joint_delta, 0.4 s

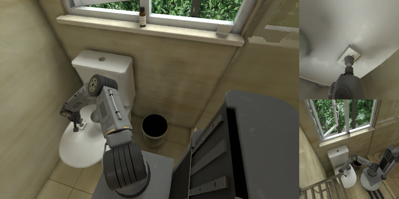R joints -123 -80 -134 84 -70 49 56, 532 -225 17, 0 0 -100, 65 76 0, 0. Torso joints 274. Camera -41 79 863, 16 -60 -78, -97 -26 0

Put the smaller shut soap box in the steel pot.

R530571541553534540496500
